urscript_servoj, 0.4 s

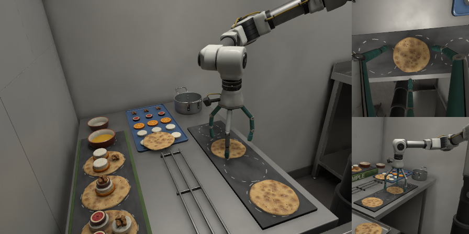R joints 56 44 -68 90 -114 87 -9, 514 -189 38, 0 0 -100, -63 -78 0, 138, tips 0 -75 199, 65 37 200, -66 38 199. Torso joints 530. Base. Camera 910 390 499, -30 -84 -45, -93 37 -7
servoj([0.9771, 0.7741, -1.1930, 1.5781, -1.9891, 1.5153, -0.1591])
rq_move(54)
set_thumb([0.000, -0.075, 0.199])
set_index([0.065, 0.037, 0.200])
set_middle([-0.066, 0.038, 0.199])
set_torso([0.530])
set_base([0.000, 0.000, 0.0000])

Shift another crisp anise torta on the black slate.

servoj([0.9684, 0.7699, -1.1972, 1.5592, -1.9966, 1.5003, -0.1703])
set_middle([-0.065, 0.038, 0.199])
